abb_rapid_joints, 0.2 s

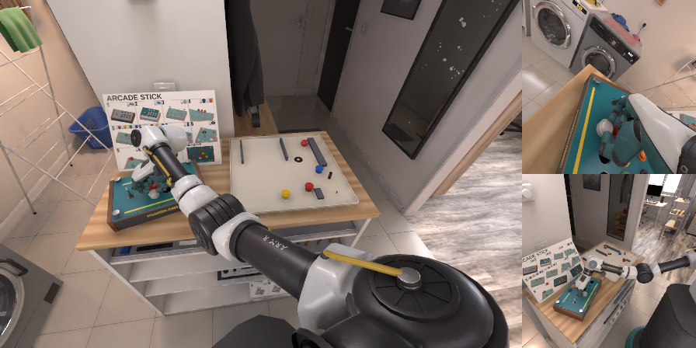R joints 59 -7 48 26 -83 -53, 663 -71 70, 0 0 -100, 50 86 0, 10, tips 18 29 107, 18 63 108, 6 44 67, -10 41 60, -22 40 54. Torso joints 364. Base. Head -38 42. Camera 72 -54 611, 57 -46 -69, -61 -79 2
MoveAbsJ [59.1,-7.0,47.8,25.7,-83.2,-52.6], vmax, fine, tool0;
g_MoveTo 9.6;
Set_thumb [17.7,29.3,106.9];
Set_index [17.6,63.4,108.2];
Set_middle [6.3,44.5,66.9];
Set_ring [-9.7,41.5,59.7];
Set_little [-21.7,40.2,54.0];
Set_torso [364.3];
Set_base [0.0,0.0,0.0];
Set_head [-37.9,42.0];

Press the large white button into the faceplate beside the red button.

MoveAbsJ [58.9,-7.0,47.5,25.7,-82.7,-52.8], vmax, fine, tool0;
g_MoveTo 0.0;
Set_thumb [17.3,32.8,105.4];
Set_index [17.8,60.0,106.4];
Set_middle [6.3,44.5,66.4];
Set_ring [-9.8,41.5,59.3];
Set_little [-21.2,40.4,53.7];
Set_base [0.3,0.0,0.0];
